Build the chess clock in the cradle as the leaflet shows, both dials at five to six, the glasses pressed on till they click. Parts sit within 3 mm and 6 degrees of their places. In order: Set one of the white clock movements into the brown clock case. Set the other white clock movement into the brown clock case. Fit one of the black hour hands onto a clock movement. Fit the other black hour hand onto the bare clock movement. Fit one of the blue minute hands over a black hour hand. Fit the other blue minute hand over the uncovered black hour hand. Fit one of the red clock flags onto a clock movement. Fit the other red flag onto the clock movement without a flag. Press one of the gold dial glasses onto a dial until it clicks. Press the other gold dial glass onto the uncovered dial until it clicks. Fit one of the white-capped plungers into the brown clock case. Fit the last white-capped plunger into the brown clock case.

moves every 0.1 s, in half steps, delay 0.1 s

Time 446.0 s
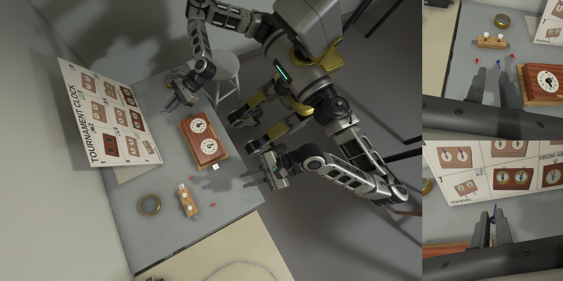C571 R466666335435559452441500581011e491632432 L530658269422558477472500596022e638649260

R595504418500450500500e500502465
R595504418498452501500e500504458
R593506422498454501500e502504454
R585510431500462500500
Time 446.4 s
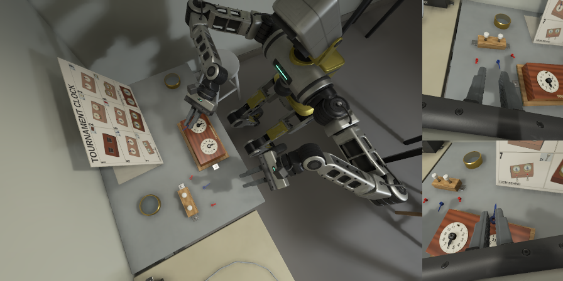C571 R485666319454559434418500557011e491633425 L530658269422558477472500596022e638648260

R572516442499468498500
R552520459499476498500
R532520476500484500500
R514512489
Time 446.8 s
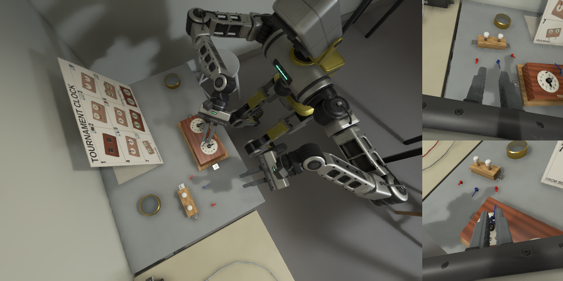C571 R501670306473559424406501534011e491636415 L530658269422558477472500596022e638648260

hold
R500500500
hold
R500502500
R501512502
R501522502
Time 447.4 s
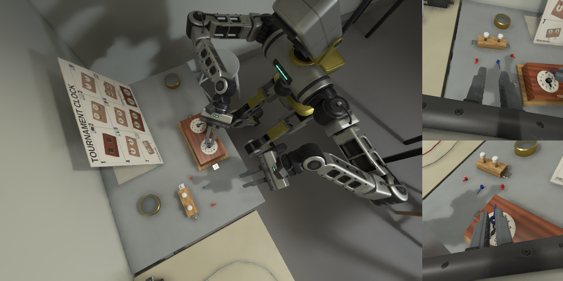C571 R502671305474559423405500533011e491637415 L530658269422558477472500596022e638648260

R499520503
R498512501
R500506500
R500506500
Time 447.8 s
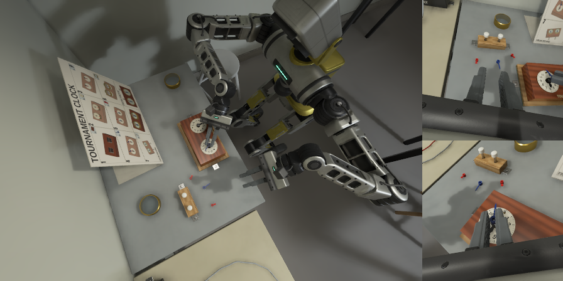C571 R502675305474559423405501533011e491639415 L530658269422558477472500596022e638648260

R501508502
R501508502
R500508500
R499508498
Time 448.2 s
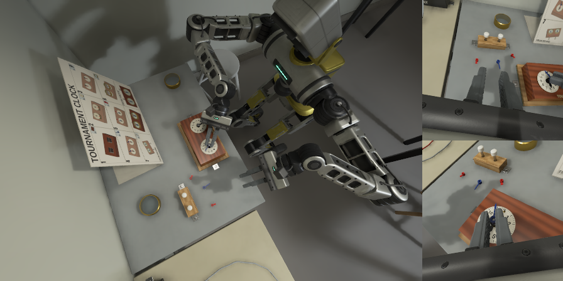C571 R502676305474559423405500533011e491639415 L530658269422558477472500596022e638648260

hold
R500502500
Re502492499
hold
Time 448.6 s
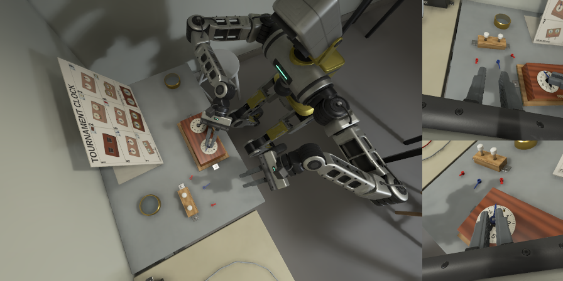C571 R502677305474559423405500533011e491639415 L530658269422558477472500596022e638649260

hold
R500502500500498500510
R500502500500498500509
R500496500 L497500499500498500500
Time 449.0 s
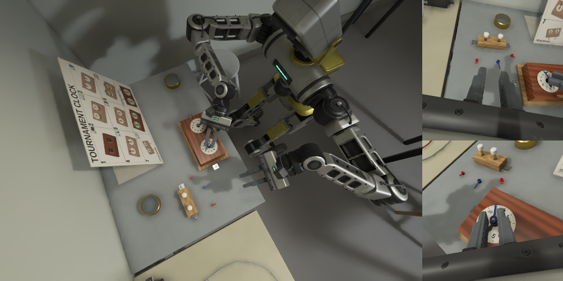C571 R502678305474559423405501532021e491639415 L530658269422558477472500596022e638649260

R500478500 L485508502503492498500
R498458504 L469518503507484493512
R490442522500502500500 L453528503509474488500
R482432547 L442532505510464486500
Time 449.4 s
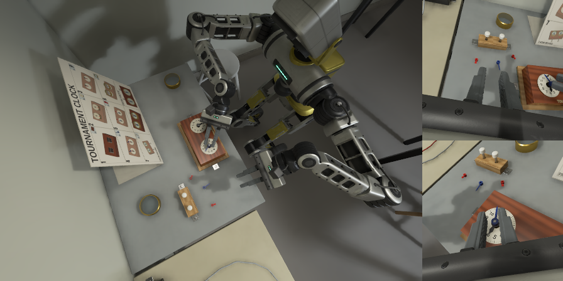C571 R502671306474559423405500532020e491635417 L525660269426562473464498593034e626650257

R470442577500504500500e499468583 L437534508510454486500e359504493
R463460600500508500500e501480605 L436536507509448488500
R458474611500510500500e507494613 L435540505505444490500
R454484613500510500500e515506615 L438544503502444492500
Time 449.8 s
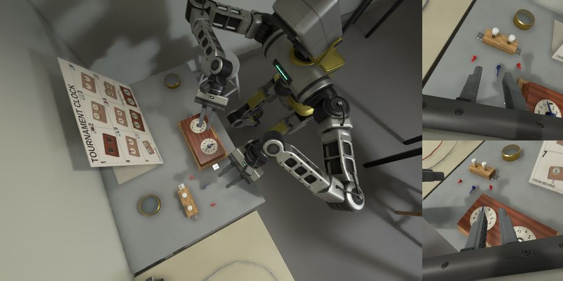C571 R495660324471558424407500536020e492631438 L511668270445571455434496575034e595651258

R455492614500514500500e524510615 L447546502498450497500
R455496614500518500500 L460548499496458498500e420508535
R455498614500520500500 L474544495497470499500e453494522
R454502615500522500500 L484536493497480502500e472492515
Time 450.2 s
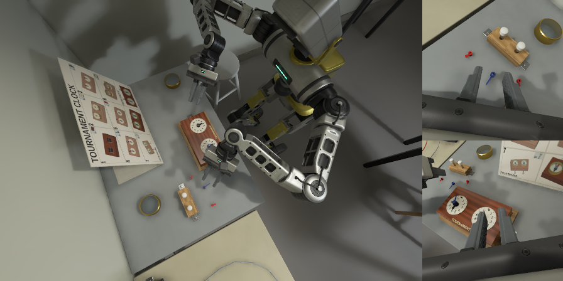C571 R485658349462558428412500547020e498634463 L501678270467572439412500547034e577652265

R454502615500526500500 L494520494498488501500e487494506
R454498615500530500500 Le497494502
R453500618500532500500
R452500617501532502500
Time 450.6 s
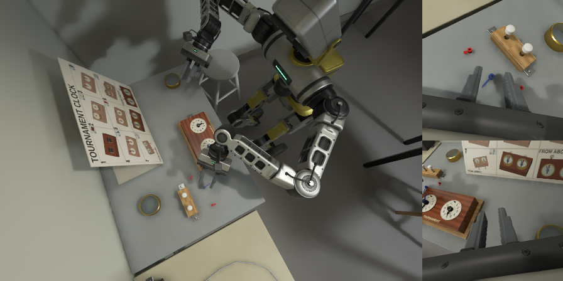C571 R475658375448557436423501564020e511641482 L499682269471571435408500540034e575651266

R457502606501528502500
R462500591500524500500
R473500571500520500500
R481502549500514500500
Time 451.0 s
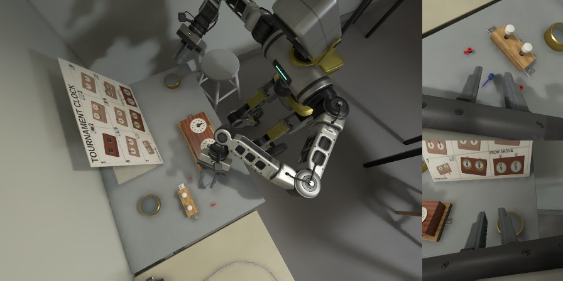C571 R466658397436557448437501578020e522647492 L500682269471571436409500540034e576651266

R490500525
hold
hold
hold
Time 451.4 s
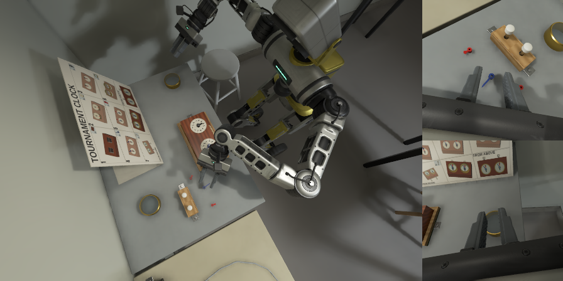C571 R464658402434557451440501580020e524648494 L500682269471571436409500540034e576651266

hold
L495514496
L490530492499502498500
L489536490
L492532491
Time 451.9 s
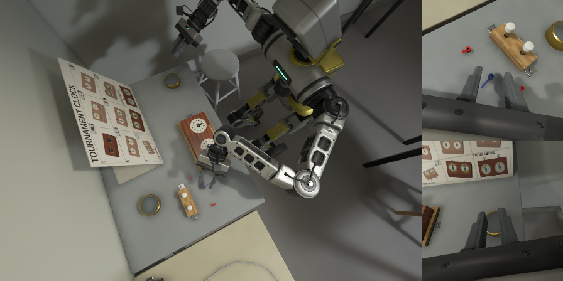C571 R464658402434557451440500580020e524648493 L498686268471571436409500541034e575653266

L495526491498500501500
L498520492
L499512494
L500508496
